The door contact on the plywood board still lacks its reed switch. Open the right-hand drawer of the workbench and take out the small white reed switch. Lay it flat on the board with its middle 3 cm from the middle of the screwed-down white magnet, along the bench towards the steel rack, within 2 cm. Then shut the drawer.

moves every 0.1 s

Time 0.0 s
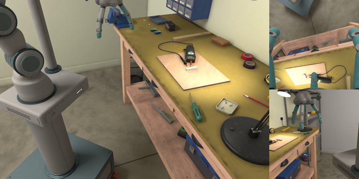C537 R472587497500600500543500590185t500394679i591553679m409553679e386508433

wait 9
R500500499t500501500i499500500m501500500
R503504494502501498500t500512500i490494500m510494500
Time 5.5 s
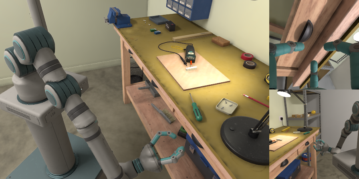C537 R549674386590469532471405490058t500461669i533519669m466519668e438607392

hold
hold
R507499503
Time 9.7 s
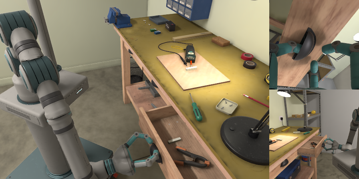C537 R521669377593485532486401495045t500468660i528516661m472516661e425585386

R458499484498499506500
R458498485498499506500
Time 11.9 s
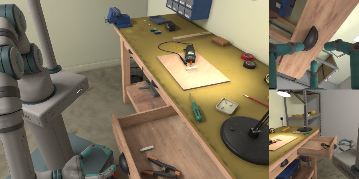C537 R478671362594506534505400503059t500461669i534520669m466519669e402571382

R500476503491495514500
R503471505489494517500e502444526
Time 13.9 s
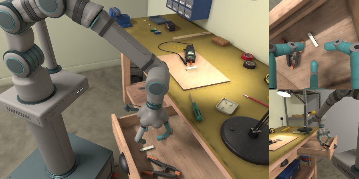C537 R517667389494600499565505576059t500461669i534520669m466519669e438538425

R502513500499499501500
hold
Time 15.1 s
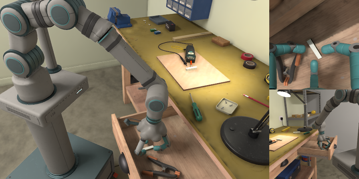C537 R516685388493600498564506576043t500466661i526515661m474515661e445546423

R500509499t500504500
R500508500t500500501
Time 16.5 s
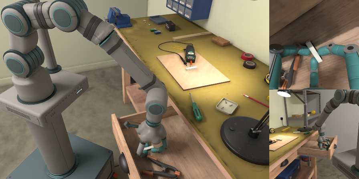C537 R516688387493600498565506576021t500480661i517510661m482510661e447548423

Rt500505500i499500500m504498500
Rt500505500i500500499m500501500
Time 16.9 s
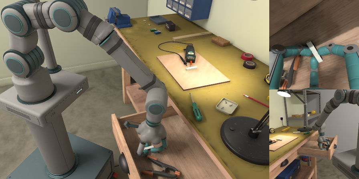C537 R516688387493600498565506576017t500484661i517510662m484509661e447548423

Rt500503495i489493492m509495493
Ri490494493m508497494
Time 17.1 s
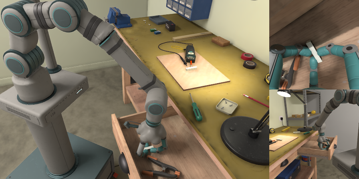C537 R516688388493600498565506576015t500483660i516509661m485507660e447548422

Rt500505497m508499496
Ri491494494m506501498
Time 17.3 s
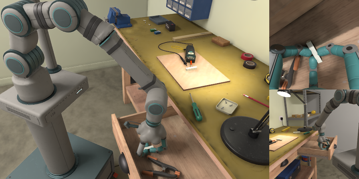C537 R516688388493600498565506576014t500483659i516509661m486505658e447548422

hold
R500499500m506502498
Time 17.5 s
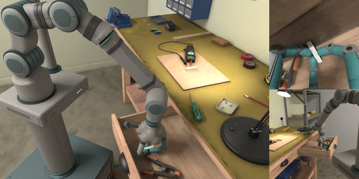C537 R516688387493600498565506576013t500484660i516510661m487505659e447548422

R500494500
R500488500
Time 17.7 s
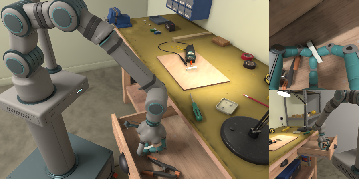C537 R516687388493600498565506576013t500484660i516510661m487505659e446547423

R500484500
R499480500
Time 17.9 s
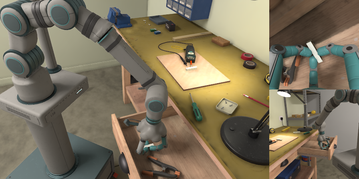C537 R516683388493600498565506576013t500484660i516510661m487505659e445545423

R500468500i490493492m506503497
R500457501500501500500
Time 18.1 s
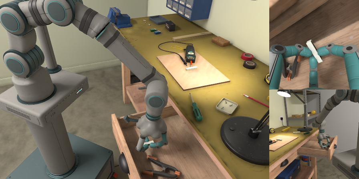C537 R516679388493600498565506576013t500484660i516510661m487505659e442542423

R502451503500505500500
R502451506499510501500
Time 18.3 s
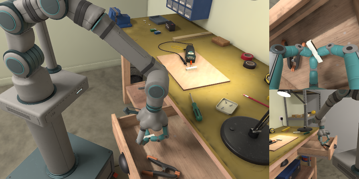C537 R516666388494600498567506574013t500484660i516510661m487506659e438537425

R503457509499515501500
R504465512499520501500
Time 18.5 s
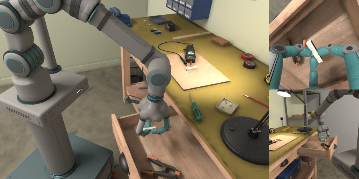C537 R517656390494600497575506566013t500484660i516510661m487506659e434533426

R505470514499523501500
R505470515499524501500t500503498i490492492m506504498
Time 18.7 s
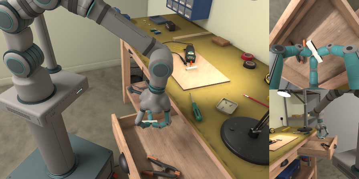C537 R518649393493600497586507551013t500484660i516510661m487506659e433531428

R505470515499525500500
R506471515499525500500
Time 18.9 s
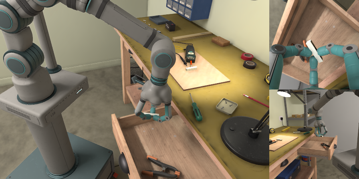C537 R519642397493600498594508534013t500484660i517509661m487506659e431529429

R506475517499525501500t500504497i489494493m506498496
R508478519499524501500
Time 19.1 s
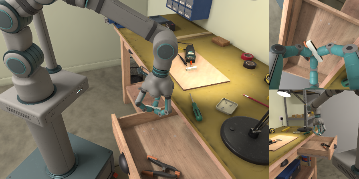C537 R521636400492600498599508515013t500484660i517509661m487506659e430528430

R509482520499524501500
R510486522499525501500
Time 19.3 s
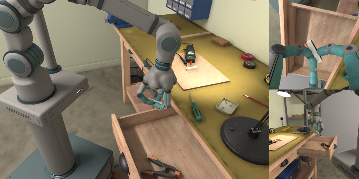C537 R523632405491600499600509496013t500484660i516509661m487504659e431527431

R511492524499525502500
R513495526500525502500
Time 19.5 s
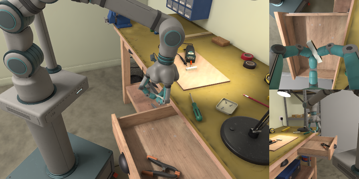C537 R525630410489599500597510476013t500484660i516509661m487504659e433528433

R514497527500525502500
R514499528500525502500i490494493m505501497
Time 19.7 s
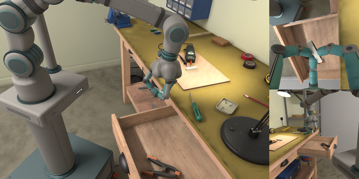C537 R528630417488599502590512458013t500484660i516509661m487504659e435529434

R514500528500525501500
R514500529500524501500
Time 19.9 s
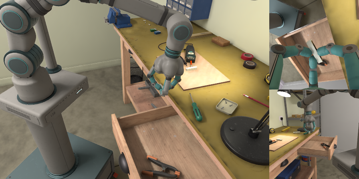C537 R531629423487599503580512441013t500484660i516509661m487504659e438531436

R514500528500524501500
R514500528500525501500
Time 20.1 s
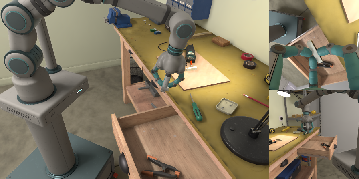C537 R534630429487599505567513427013t500484660i516509661m487504659e441532438

R514500528500525502500
R514500529500525502500
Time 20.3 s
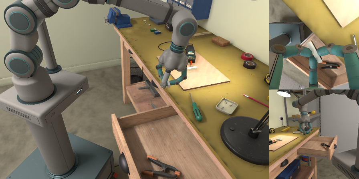C537 R537630436487599508552513415013t500484660i516509661m487504659e443534440

R515499528500525501500i491493493m506502497
R515500528500524501500
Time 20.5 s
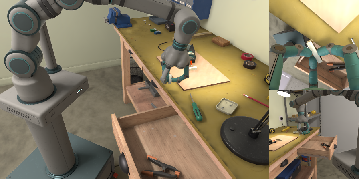C537 R541630443487599510534513407013t500484660i516509661m487504659e446536442

R516501528500525501500
R518501528501525501500
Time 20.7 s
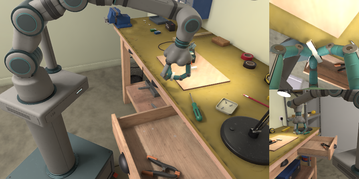C537 R545630449488599512515513402013t500484660i517509661m487505659e448538444

R522502527501525501500
R525502527501525501500
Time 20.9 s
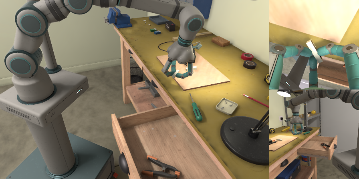C537 R550630455490598514496514401013t500484660i517509661m487505659e452541445

R529503528501525501500
R532504526501524501500
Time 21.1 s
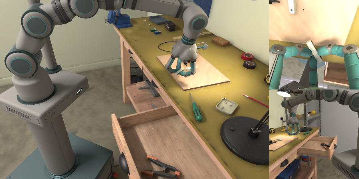C537 R556631461491598516477514404013t500484660i517509661m487505659e456546448

R533505525501523501500
R533505523502522500500
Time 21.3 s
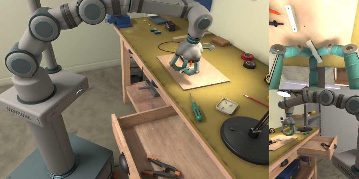C537 R563632467493598518460514410013t500484660i517509661m487505659e462553450

R529504520502519500500
R525503517501516500500i491492493m506503498e516536508
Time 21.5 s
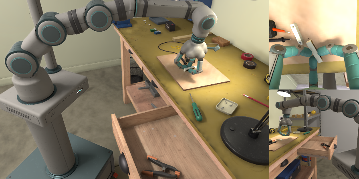C537 R570633472496598520446515417013t500484660i517509661m487505659e467560452

R522503515501514500500e515537507
R518503512501512500500e512531506
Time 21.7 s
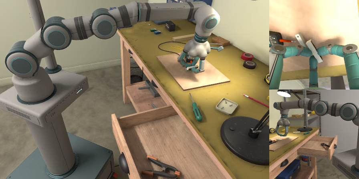C537 R575633475498598521437515424013t500484660i517509661m487505659e470569454

R514502509501509500500e510523505
R508500505i489495493m505499496e505512502
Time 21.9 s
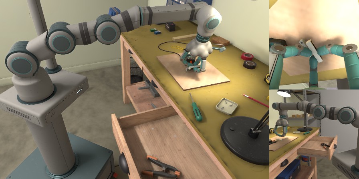C537 R578634478499598521432515429013t500484660i517508661m487505659e473575455

R502501501500501499500e501503500
R501499500e499499500
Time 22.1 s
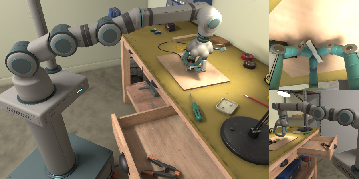C537 R579634478500598521431515429013t500484660i517509661m487505659e473576455

hold
hold
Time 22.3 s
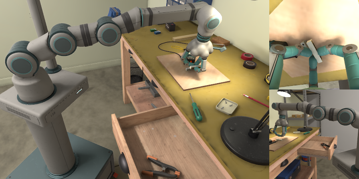C537 R579634478500598521431515429012t500484660i517509661m487504658e473576455

R500505499
R500510498
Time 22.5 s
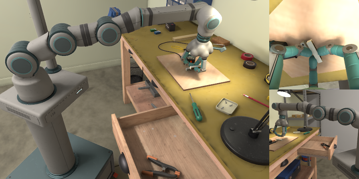C537 R579635478500598521431516429012t500484660i517509661m487504658e473576455

R500512498
R500509499
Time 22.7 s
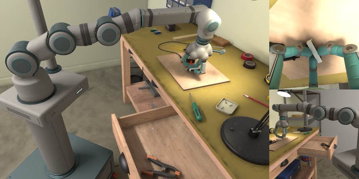C537 R579638477500598521431515429012t500484660i517509661m487504658e473575455

R501507500i490493493m505501497
R501506500
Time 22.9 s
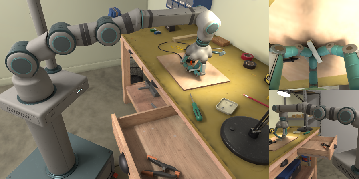C537 R579639477500598521431516429012t500484660i517509661m487504658e473576455

R500504500
hold
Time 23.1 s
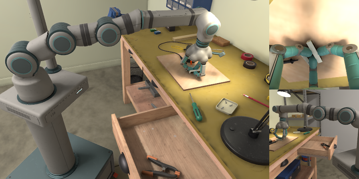C537 R579640477500598521431516429012t500484660i517509661m487504658e473576455

hold
Rt500502499i495496497m503501499
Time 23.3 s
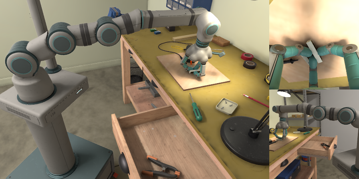C537 R579640477500598521431516429012t500484660i517509661m487504658e473576455

Rt500501500i499500500m501500500
Rt500498500i502501500m498501500
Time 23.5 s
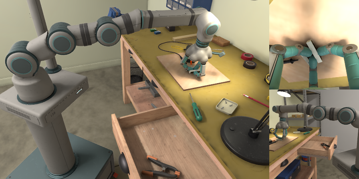C537 R579640477500598521431516429013t500484660i517509662m487504659e473576455

Rt500495500i504502500m496502500
hold
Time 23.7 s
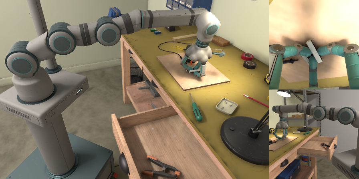C537 R579640477500598521431516429018t500481660i519510661m485505658e473576455

hold
Ri502501501m499501500
Ri502502501
hold
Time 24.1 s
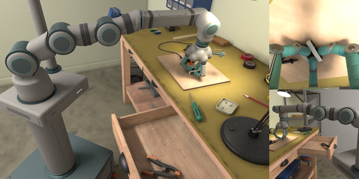C537 R579640477500598521431516429021t500479660i520511661m483506658e473576455

Ri503502501
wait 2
R498489499
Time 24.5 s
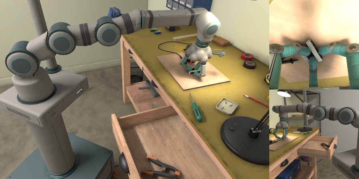C537 R579640477500598521431516429022t500479660i521511661m483506658e473576455

R496480498i502501502
R493479496501500499500i499499500m498502501
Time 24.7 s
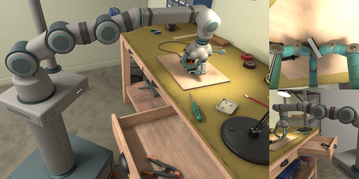C537 R579636477500598521431516429023t500479660i522512662m483506658e472573455

R489485493502500499500t500499501i498499500m498503502e487462493
R488485492503500499500i497499499m498504502e485458492
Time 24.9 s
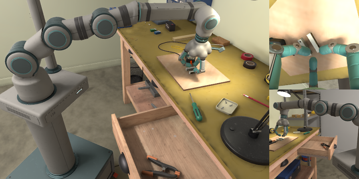C537 R576633476501597523431517429024t500479660i521512662m482508659e469564453

R484490489503500498500e481456490
R480496486504500497500e477455488
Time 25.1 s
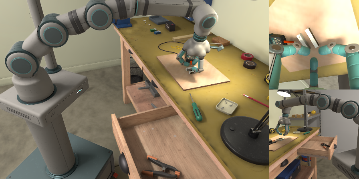C537 R573630473502597525432520430024t500478661i520511661m481510660e465555451

R478498484505500497500e476458486
R476499482504500497500
